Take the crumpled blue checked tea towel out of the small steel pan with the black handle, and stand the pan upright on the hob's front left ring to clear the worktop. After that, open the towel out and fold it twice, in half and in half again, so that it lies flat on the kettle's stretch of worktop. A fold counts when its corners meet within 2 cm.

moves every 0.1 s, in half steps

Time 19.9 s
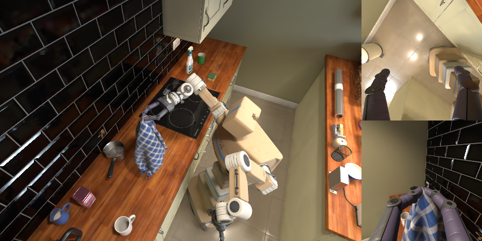C550 R468666390426508434433501575000t500495646i500509648e533693478 L550769303500600500466500594126t500575646i500426647e572698353

hold
hold
hold
hold
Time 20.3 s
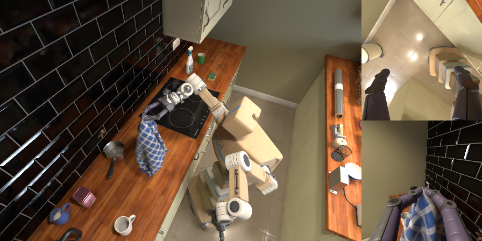C550 R468666390426508434433501575000t500495646i500509648e533693478 L550769303500600500466500594126t500575646i500426647e572698353

hold
hold
hold
hold
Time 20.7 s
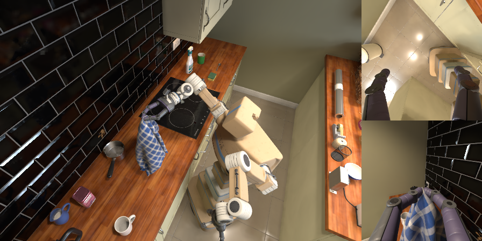C550 R468667390426508434433501575000t500495646i500509648e533693478 L550769303500600500466500594126t500575646i500426647e572698353

hold
hold
hold
hold
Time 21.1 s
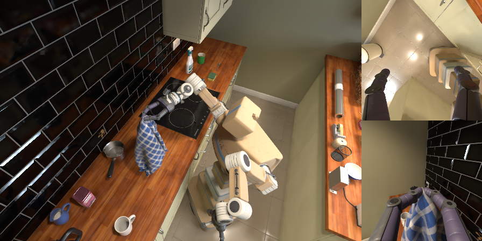C550 R468666390426508434433501575000t500495646i500509648e533693478 L550769303500600500466500594126t500575646i500426647e572698353

hold
hold
hold
hold
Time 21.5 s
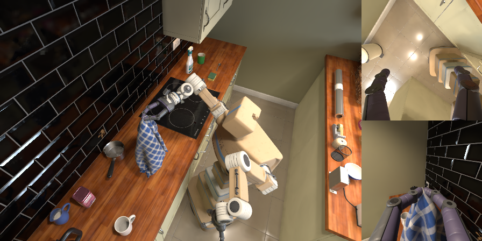C550 R468666390426508434433501575000t500495646i500509648e533693478 L550769303500600500466500594126t500575646i500426647e572698353

hold
hold
hold
hold
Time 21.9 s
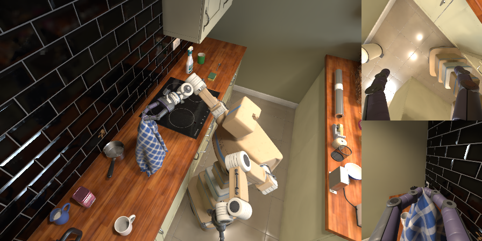C550 R468666390426508434433501575000t500495646i500509648e533693478 L550769303500600500466500594126t500575646i500426647e572698353

hold
hold
hold
hold
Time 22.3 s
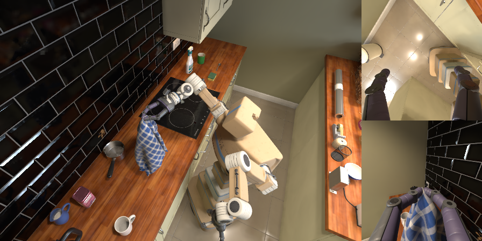C550 R468666390426508434433501575000t500495646i500509648e533693478 L550769303500600500466500594126t500575646i500426647e572698353

hold
hold
hold
hold
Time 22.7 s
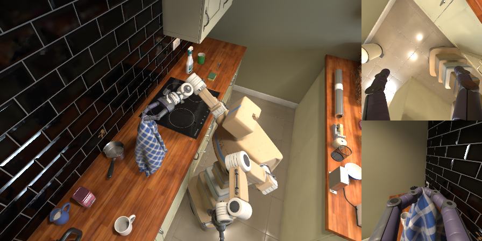C550 R468666390426508434433501575000t500495646i500509648e533693478 L550769303500600500466500594126t500575646i500426647e572698353

hold
hold
hold
hold
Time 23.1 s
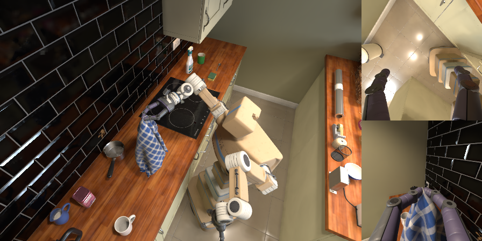C550 R468666390426508434433501575000t500495646i500509648e533693478 L550769303500600500466500594126t500575646i500426647e572698353

hold
hold
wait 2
L500498496498498502500
L494498483495492507500
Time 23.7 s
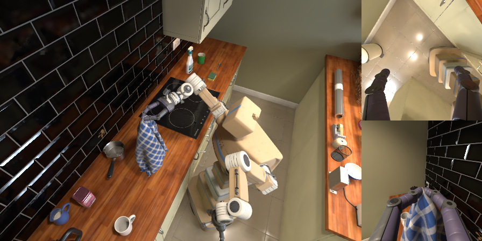C550 R468666390426508434433501575000t500495646i500509648e533693478 L550769302500600500466500594126t500575646i500426647e572698353

L483496460490484513500e486514486
L472492435482476520500e477524479
L465486412475468525500e473530475
L458476390468464532500e469538474
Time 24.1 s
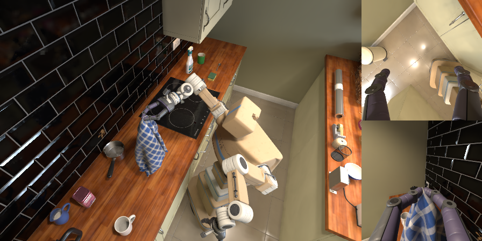C550 R468667390426508434433501575000t500495646i500509648e533693478 L544768289488599488451505587126t500575646i500426647e568702349

R504496501 L454460375460464539500e464546470
L452444369455470542500e462554470
L446426370449478543500e460562471
L438414387447488543500e460568473
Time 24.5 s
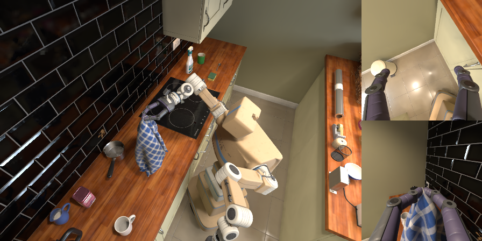C550 R468666390426508434433501575000t500495646i500509648e533693478 L533757261468584455430512571126t500575646i500426647e561712342

L423408413447500541500e462574472
L407410445450514536500e465584478
L391428485457526527500e469586480
L380454521464538519500e472590485
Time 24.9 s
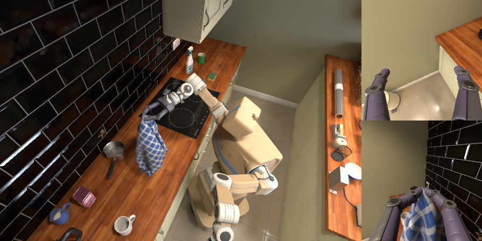C550 R468666390426508434433501575000t500495646i500509648e533693478 L514739248447555435432518571126t500575646i500426647e555727337

L376488554475546509500e478588487
L384520575486548502500e484582488
L396550587495546495500e491582491
L418566589503542490500e493572491
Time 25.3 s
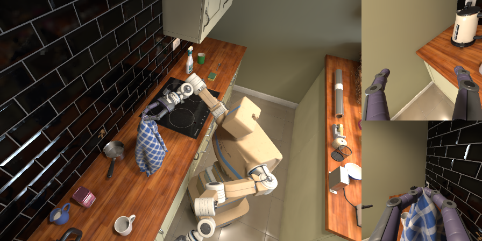C550 R468666390426508434433501575000t500495646i500509648e533693478 L488742262428548450457526586126t500575646i500426647e551744335

L440574584506536487500e498560496
L458570572508530487500e502544498
L473556556509522489500e500532500
L488530534505514493500e502518498
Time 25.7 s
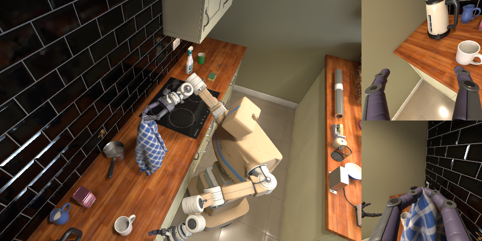C550 R468666390426508434433501575000t500495646i500509648e533693478 L478757277425557468478524594126t500575646i500426647e551753334

L500512516e502512498
hold
hold
L504496501500500500500
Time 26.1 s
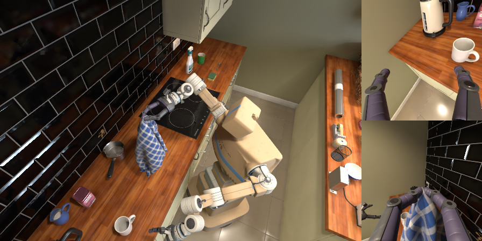C550 R468666390426508434433501575000t500495646i500509648e533693478 L477759279425559470481524595126t500575646i500426647e551755334

hold
hold
hold
L510500519500500502500t500492500i500508500e502524498
L517504538501498506500t500488500i500512500e513564478
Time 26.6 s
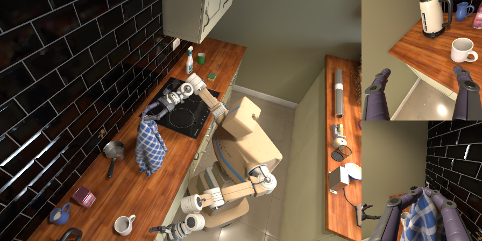C550 R468666390426508434433501575000t500495646i500509648e533693478 L478759281424558470480523595123t500570646i500430647e551756334

L521510560503498508500t500489500i500511500e530594450
L523516574505500507500t500491500i500511500e543592436
L527522587505502507500t500493500i500511500e549576438
L532522599505502509500i500511500e550564445
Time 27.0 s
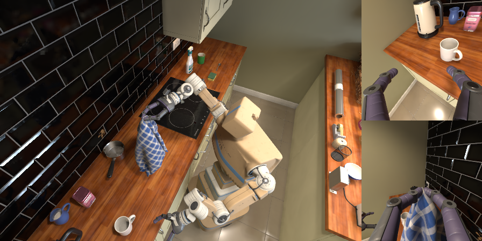C550 R468666390426508434433501575000t500495646i500509648e533693478 L482763296421554470478520595097t500558646i500445647e559774321

R502496504500500500500 L533524607505500511500t500495500i500511500e547552458
L534524611507500511500t500494500i500511500e540542469
R502498502 L532524611507500511500t500493500i500511500e532532478
L530522609505500511500t500492500i500511500e524520481
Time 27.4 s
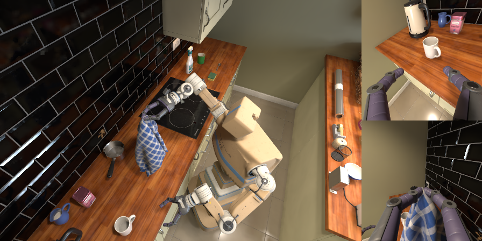C550 R468666390426508434433501575000t500495646i500509648e533693478 L488769318418549471475515596077t500551646i500457647e569782311

L528522611505502511500t500492500i500512500e514498480
L524518612505502511500t500492500i500512500e500474482
L518518611507502511500t500492500i500512500
L513518609507506509500t500492500i500511500
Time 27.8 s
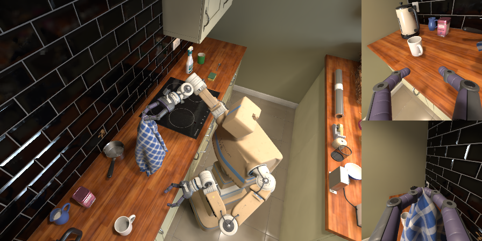C550 R468666390426508434433501575000t500495646i500509648e533693477 L492774340414543473474510596054t500541646i500470647e569776307

L507516606507510507500t500489500i500506500
L503514606507510505500t500488500i500504500
L499512605507510505500t500488500
L496510601505510505500t500495498i500510497
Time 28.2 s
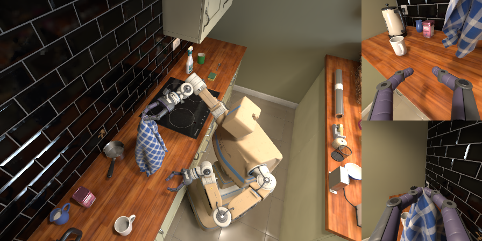C550 R468666390426508434433501575000t500495646i500509648e533693477 L492777361411540480480505598035t500527646i500476647e562771314

L496512599505510505500t500496500i500501500
L495510593507510505500t500498500i500499500e471496560
L496510583506510503500
L499506561502506504500
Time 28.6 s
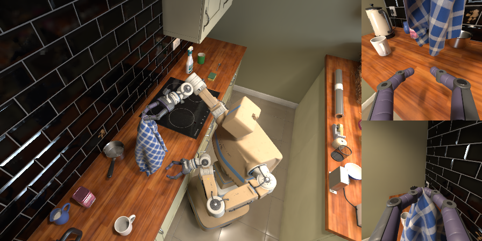C550 R468666390426508434433501575000t500495646i500509648e533693477 L490779380409538487486501599031t500525646i500477646e556769326

L502502536502504502500
L502498514
L502498502
hold
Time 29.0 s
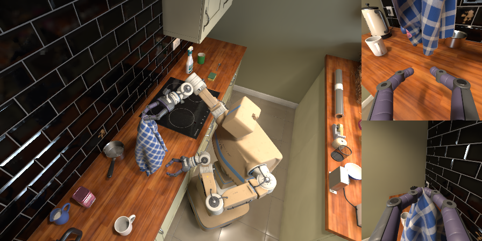C550 R468666390426508434433501575000t500495646i500509648e533693477 L490780383408538488487500599032t500525646i500476647e555769329

L504498500
L496500502500498500500t500502500i500498500
L477504511500494500500
L462508517500492502500i500498500
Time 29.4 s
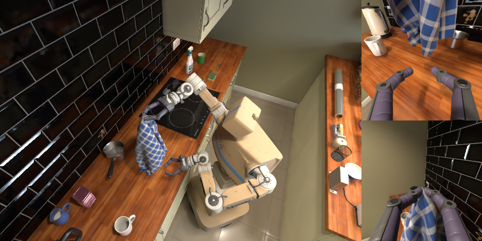C550 R468666390426508434433501575000t500495646i500509648e533693477 L487781384409538486484500599035t500526646i500475647e554770331

L456510520500490502500
L456510520500490500500
L462510517500490500500
L471506512
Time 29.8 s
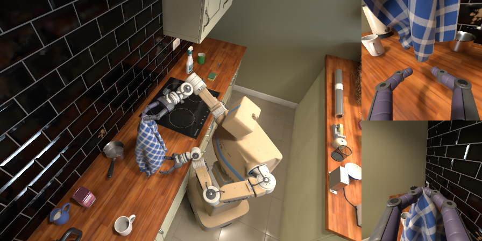C550 R468666390426508434433501575000t500495646i500509648e533693477 L478783388410538479477500597036t500527646i500474647e553774342

L489502505
hold
L504496500500500500500
hold
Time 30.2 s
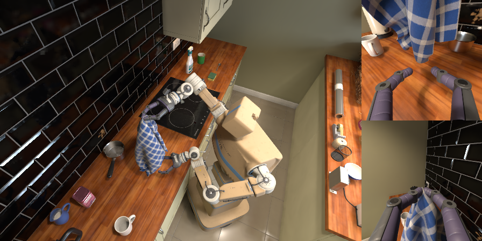C550 R468666390426508434433501575000t500495646i500509648e533693477 L476784389410538479477500597036t500527646i500474647e553775344

hold
hold
hold
L506494497
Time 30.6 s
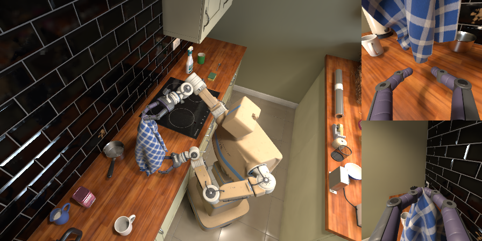C550 R468666390426508434433501575000t500495646i500509648e533693477 L476784389410538479477500597036t500527646i500474647e553775344

hold
hold
L504496500
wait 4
L494498499500498502500t500505500i500495500
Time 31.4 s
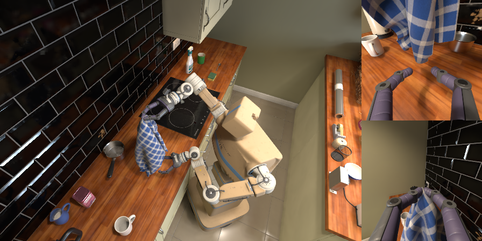C550 R468666390426508434433501575000t500495646i500509648e533693477 L477783388410538479477500597036t500527646i500474647e553775343

L481498496
L477498495500498500500
L477498493500498500500
L477498493
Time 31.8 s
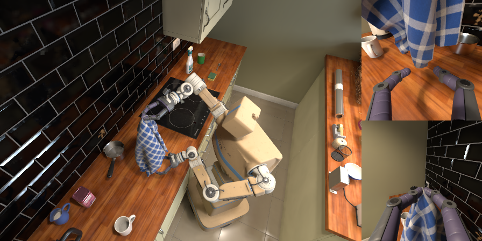C550 R468666390426508434433501575000t500495646i500509648e533693477 L472783388410538477475500597045t500531646i500470647e554777346

L477500495500498500500
L479500495500498500500
L479498495500498502500
L487498496500498502500
